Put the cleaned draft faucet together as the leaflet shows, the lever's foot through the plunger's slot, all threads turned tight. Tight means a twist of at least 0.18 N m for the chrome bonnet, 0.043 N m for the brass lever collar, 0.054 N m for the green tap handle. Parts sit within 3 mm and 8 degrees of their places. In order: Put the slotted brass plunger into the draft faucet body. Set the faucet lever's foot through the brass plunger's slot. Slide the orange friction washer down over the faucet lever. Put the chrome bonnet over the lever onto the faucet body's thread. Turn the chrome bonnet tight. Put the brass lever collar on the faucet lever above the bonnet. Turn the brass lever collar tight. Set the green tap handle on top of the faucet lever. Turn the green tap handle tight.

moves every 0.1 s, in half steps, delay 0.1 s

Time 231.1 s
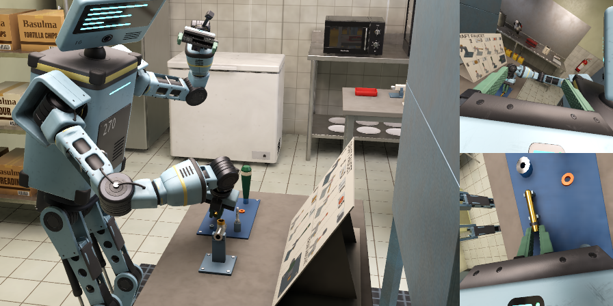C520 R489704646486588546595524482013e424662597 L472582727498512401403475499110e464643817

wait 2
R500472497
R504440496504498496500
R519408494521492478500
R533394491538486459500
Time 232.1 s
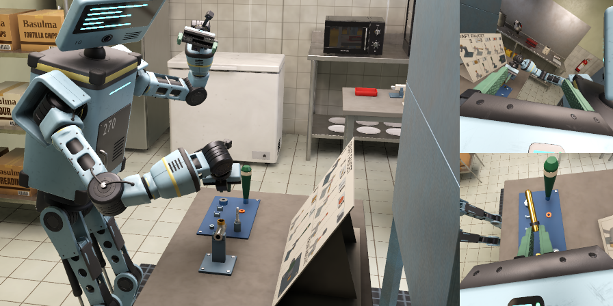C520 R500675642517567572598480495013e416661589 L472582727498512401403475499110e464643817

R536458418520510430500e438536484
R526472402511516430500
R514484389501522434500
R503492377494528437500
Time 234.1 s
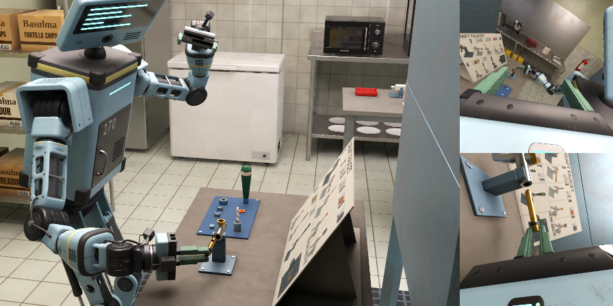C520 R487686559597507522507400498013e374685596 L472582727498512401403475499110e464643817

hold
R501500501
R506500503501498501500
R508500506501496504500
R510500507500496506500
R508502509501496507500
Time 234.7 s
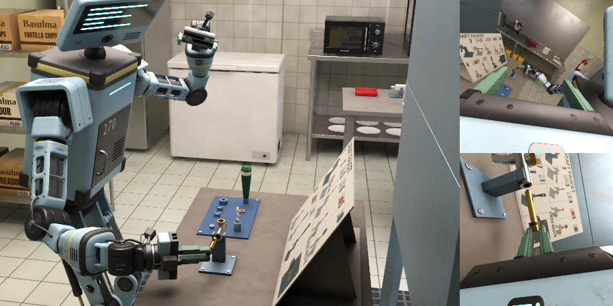C520 R488686560597508523509400498013e375684595 L472582727498512401403475499110e464643817

R508502509503496506500
R507500507501496504500
R505502509
R504500510
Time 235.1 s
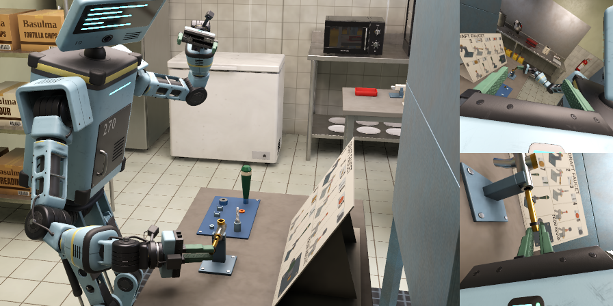C520 R490687562596512526513401497013e376682593 L472582727498512401403475499110e464643817

R502500511
R501498513
R501498513
R502500511
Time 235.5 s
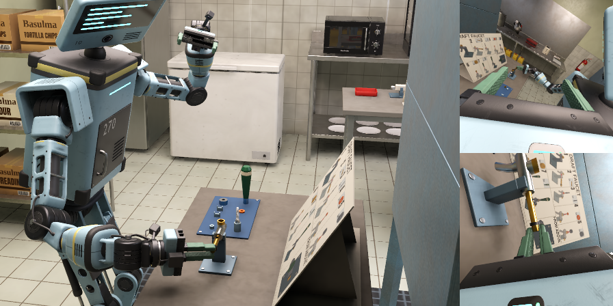C520 R490687564596512526513401498013e375683594 L472582727498512401403475499110e464643817

R502500511
R502500511
R502500511
R502500511
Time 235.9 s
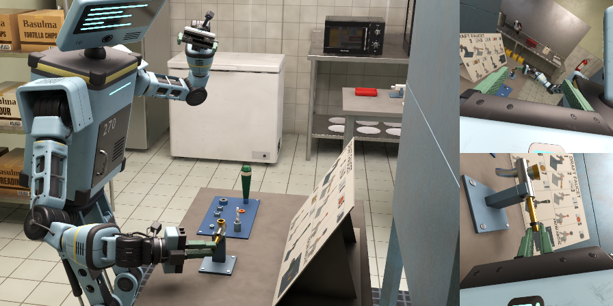C520 R491687567596512526513401497013e374684595 L472582727498512401403475499110e464643817

R502500511
R502500511
R502500511
R504500516
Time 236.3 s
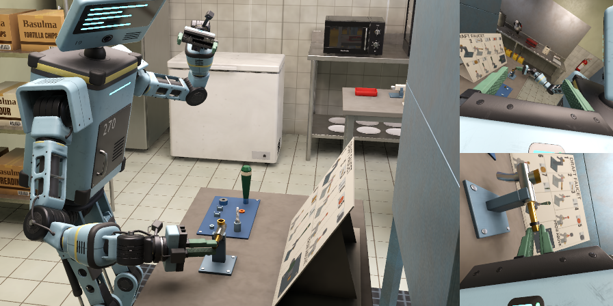C520 R491687568596512525513401498013e374684595 L472582726498512401403475499110e464643817

R501500501500500500500
hold
R500500492500500500500
R500500497
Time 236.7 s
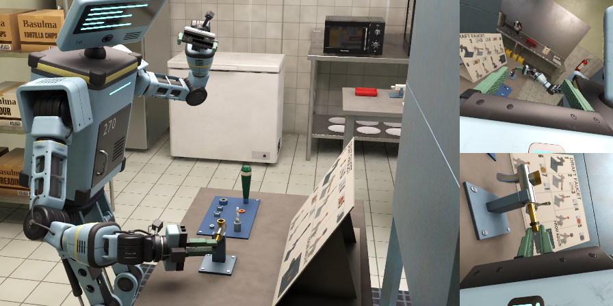C520 R491687569596512526513401498013e374684595 L472582727498512401403475499110e464643817

hold
hold
R501500501
R503500506
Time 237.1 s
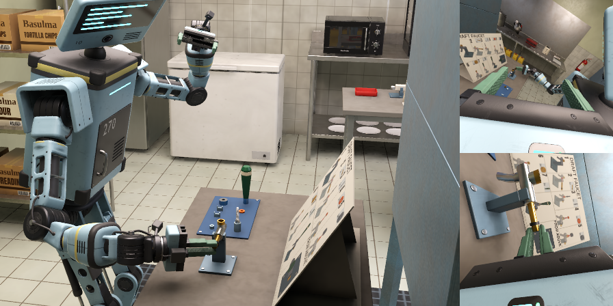C520 R491687569596512526513401498013e374684595 L472582727498512401403475499110e464643817

R501500510
R502500511
R502500511
R502500511
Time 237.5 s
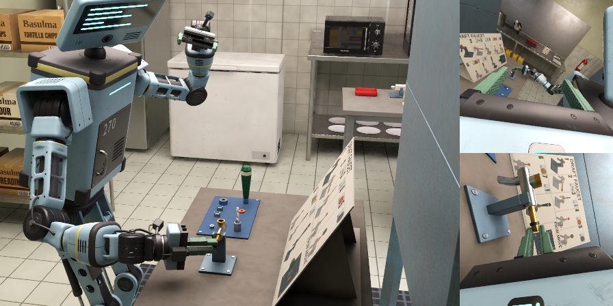C520 R492687571596512526513401498013e373685596 L472582727498512401403475499110e464643817

R502500511
R502500511
R504500513
R504500513
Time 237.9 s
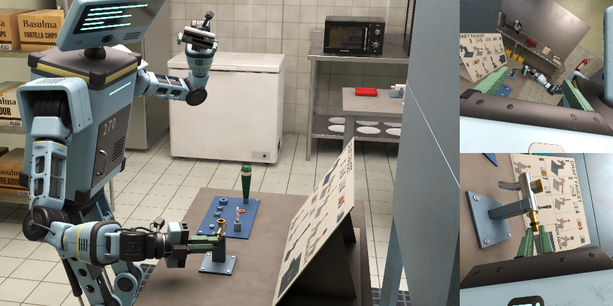C520 R492687574596512526513401497013e373685597 L472582727498512401403475499110e464643817

R504500510
R504500510
R504500510
R504500513
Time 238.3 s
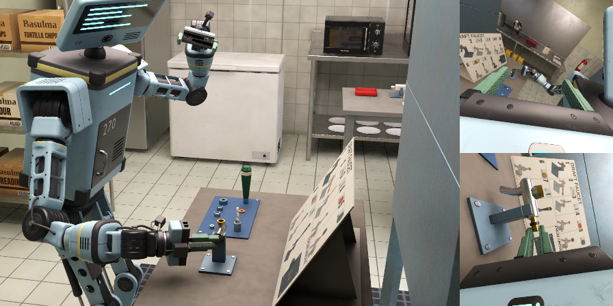C520 R492687576596512526513401498013e372686597 L472582727498512401403475499110e464643817

R504502513
R505502512
R505500509
hold
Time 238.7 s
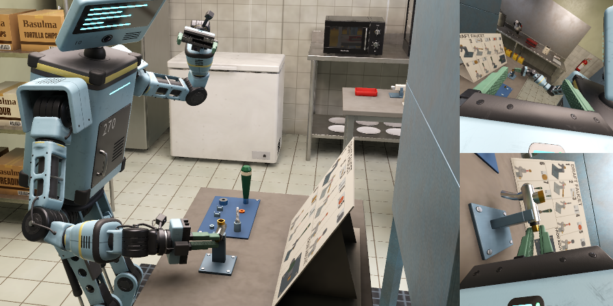C520 R493687577596512525513401497013e372686598 L472582726498512401403475499110e464643817

hold
hold
R501500501500500500500
hold
hold
hold
R500500500
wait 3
R500500500500500500512
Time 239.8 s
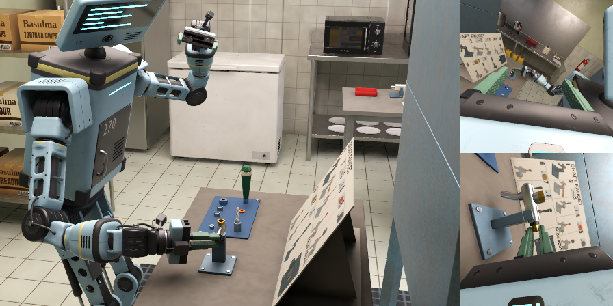C520 R493687577596512525513401497013e372686598 L472582727498512401403475499110e464643817

hold
hold
hold
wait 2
R480498496501498501503
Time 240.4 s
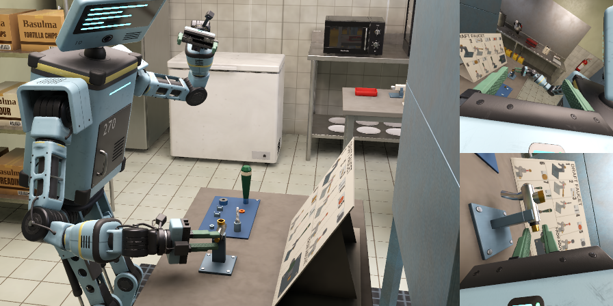C520 R493687577596512525513401497025e372686598 L472582727498512401403475499110e464643817

R462492497503498503500
R458478517509500516500e441464460
R464468541517502530500
R478468553523502536500
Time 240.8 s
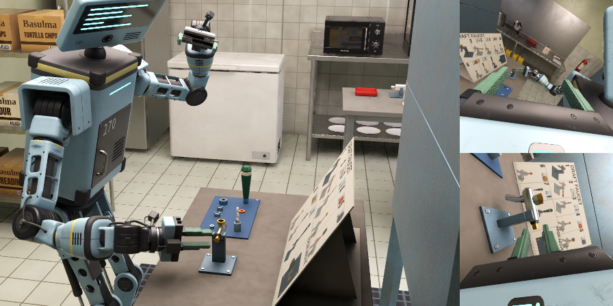C520 R486683580595519526522403492028e361678590 L472582727498512401403475499110e464643817

R499480555523504539500e496426430
R515484552523506539500e525436441
R519486550523508539500e542458463
R522488556525510545500e564480481
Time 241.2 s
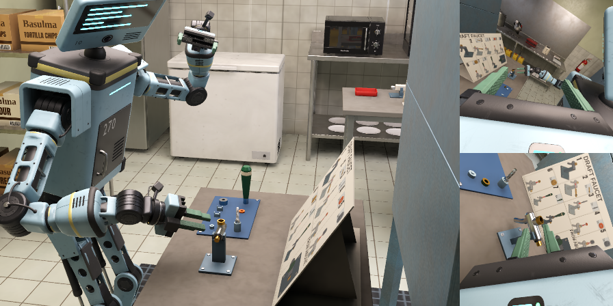C520 R486679591587541528547415475028e364665578 L472582727498512401403475499110e464643817

R529490563528514553500e589492493
R533492571529518558500e610500507
R537492575526524560500e627502522
R538500579524528565500
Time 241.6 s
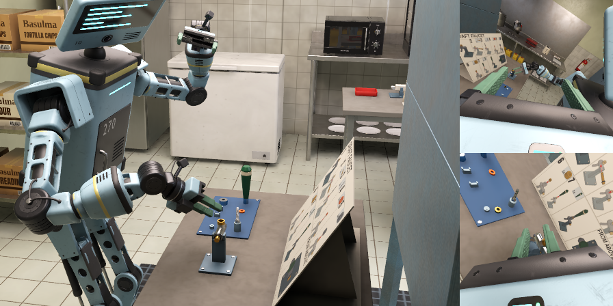C520 R493677605569566530571447453028e387665579 L472582727498512401403475499110e464643817

R541502579522530564500
R542506584519532564500
R540516575512526551500
R533524562506518533500
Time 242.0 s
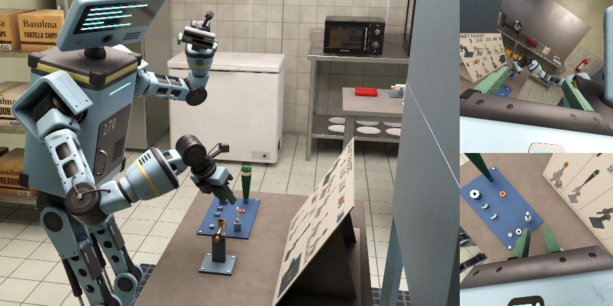C520 R502678623539587530572491431028e416662590 L472582727498512401403475499110e464643817

R523528539502510517500
R513526520
R505518509
hold
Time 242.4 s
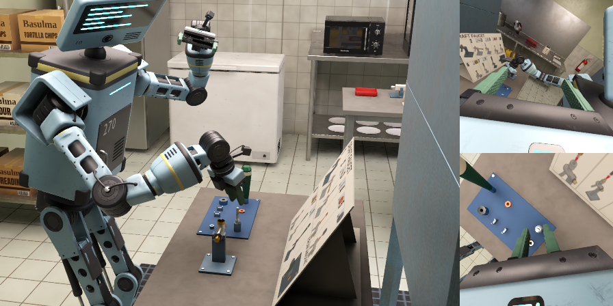C520 R507684630531591529568500427028e421662595 L472582727498512401403475499110e464643817

hold
hold
hold
R501520499
R501540499
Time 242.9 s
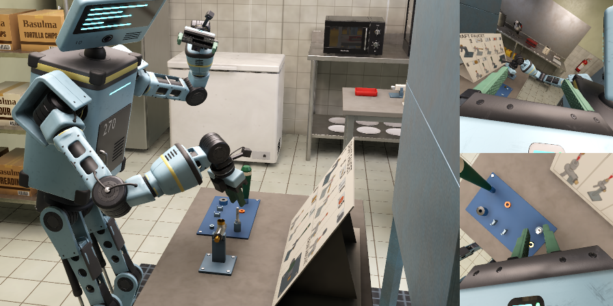C520 R507685631531590529568500427028e421663595 L472582727498512401403475499110e464643817

R499546499499500501500
R499536499
R500520500
hold
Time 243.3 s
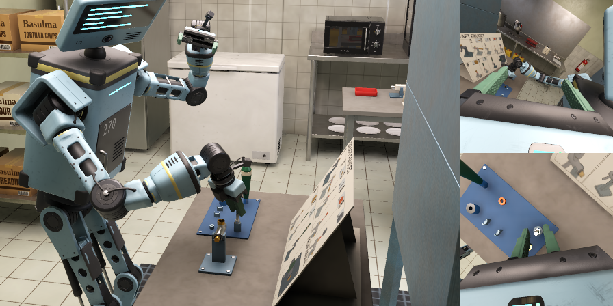C520 R507693630530591528568500427028e419665596 L472582727498512401403475499110e464643817

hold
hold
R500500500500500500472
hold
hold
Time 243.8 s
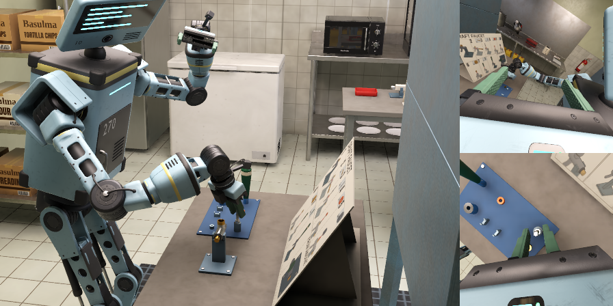C520 R507694630531591528568500427012e419666596 L472582727498512401403475499110e464643817

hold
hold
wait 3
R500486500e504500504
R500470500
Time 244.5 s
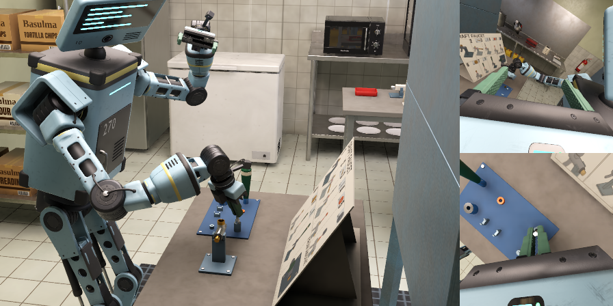C520 R507693630530591528568500427007e419666596 L472582727498512401403475499110e464643817

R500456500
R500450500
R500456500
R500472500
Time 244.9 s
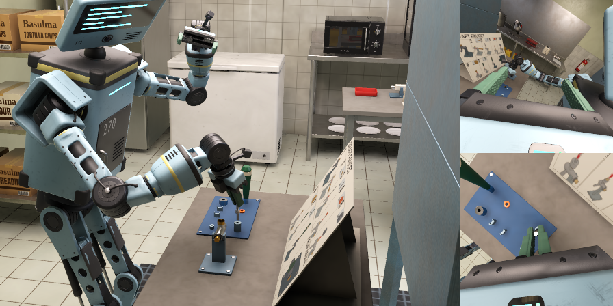C520 R507683630531591528568500427008e422662596 L472582727498512401403475499110e464643817

R500486500
hold
hold
hold
R495484480500512503500
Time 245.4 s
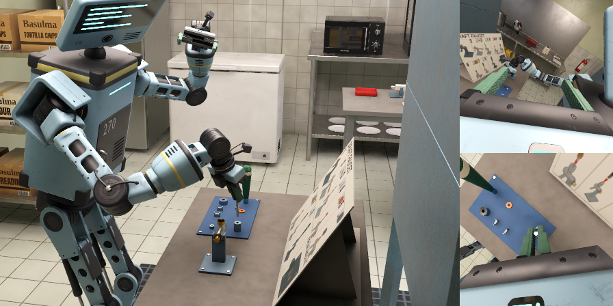C520 R507681630531591528568500427007e422661595 L472582727498512401403475499110e464643817

R489470461498530507500
R485462446495558513500
R484464439495584515500
R484464433494596511500e497464470
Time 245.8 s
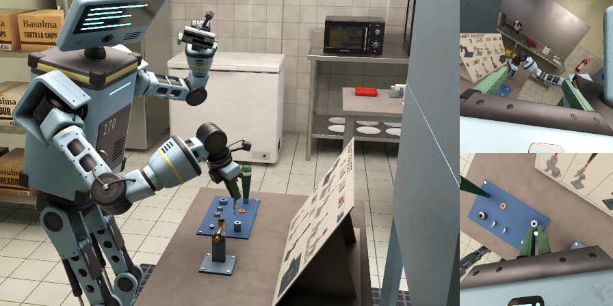C520 R504675621531594516541502409007e422658592 L472582727498512401403475499110e464643817

R481468433493600507500e490440452
R480468428494600500500e486432450
R480468428495600491500e485432454
R480470428495592486500e482442460
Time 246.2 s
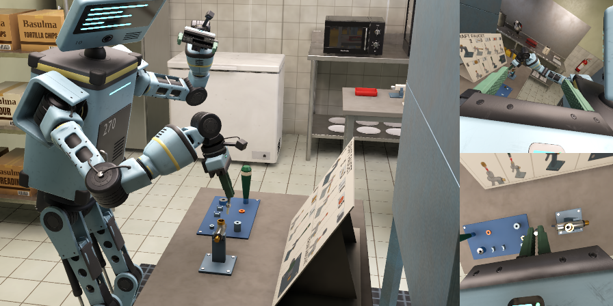C520 R500668606530594487468498405007e419644582 L472582727498512401403475499110e464643817

R480474431495578483500e481456468
R484486444498550489500e480478478
R487500460500522494500
R494504479499508499500
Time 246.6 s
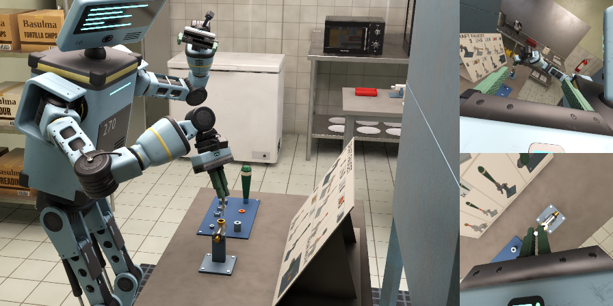C520 R496663593529591469427500431007e414638577 L472582727498512401403475499110e464643817

hold
R501500501500500500500
hold
hold
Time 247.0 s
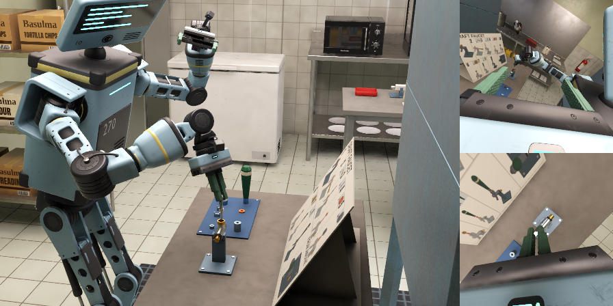C520 R495664591529590468426500433007e414639577 L472582727498512401403475499110e464643817

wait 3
R499502499
R499504499501500504500
R499506499
R500508500501502501500
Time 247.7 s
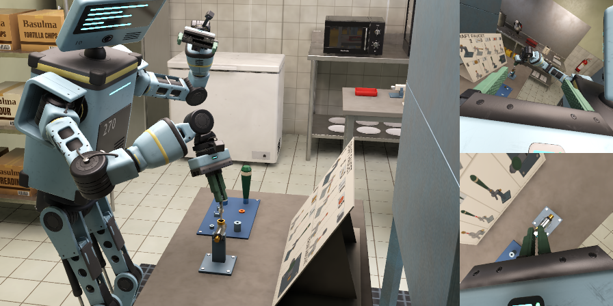C520 R495664591527591469426499433007e414639577 L472582727498512401403475499110e464643817

R499512499
R500512500500500500500
R500510500
R500510500
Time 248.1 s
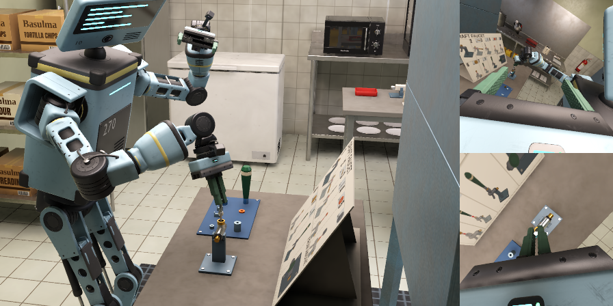C520 R495667591527591469425499433007e414640577 L472582727498512401403475499110e464643817

R500512500
R499512501
R499510501
R500510500
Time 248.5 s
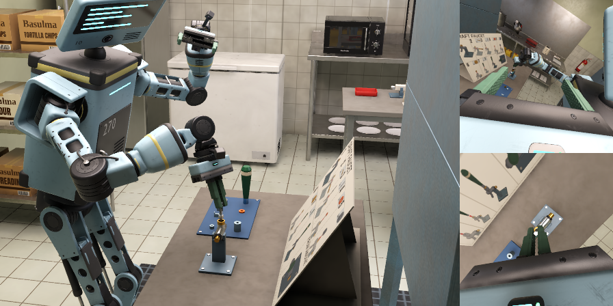C520 R495669591527591469425499433007e413641577 L472582727498512401403475499110e464643817

R500512500
R500512500
R500510500
R500510500
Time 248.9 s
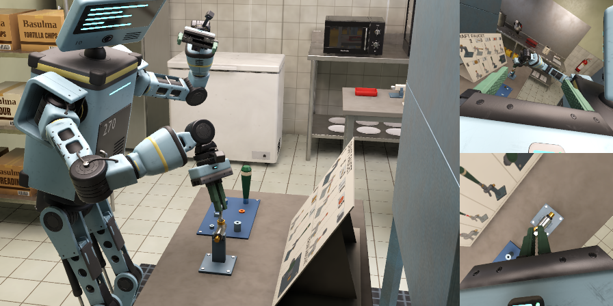C520 R495672591527591469426499433007e413642577 L472582727498512401403475499110e464643817

R500510500
hold
R500506500
hold
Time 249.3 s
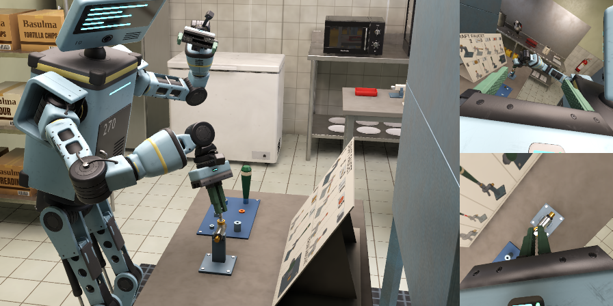C520 R495673591527591469425499433007e412642577 L472582727498512401403475499110e464643817

R500500500
hold
hold
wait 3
R500500500500500500521
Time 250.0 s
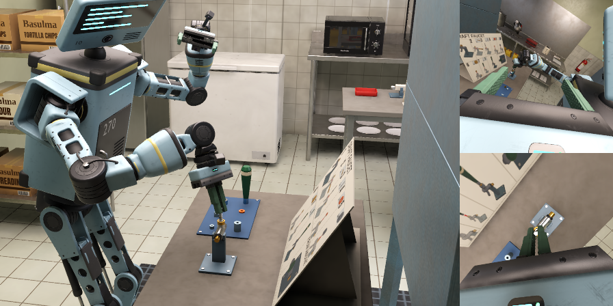C520 R495673591527591469425499433007e412642577 L472582727498512401403475499110e464643817

hold
hold
hold
hold
